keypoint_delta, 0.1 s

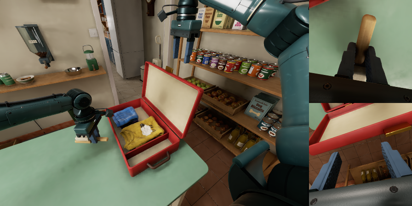R 105 120 480, 0 100 0, -43 0 90, 65. L -261 427 328, -1 100 -1, -2 -1 -100, 17. Base. Head -26 35. Camera 521, 0 58 81, 100 0 0

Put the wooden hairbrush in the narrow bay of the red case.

R500500500500499500500499500 L518491492502500508498500492 B500500500 E501500
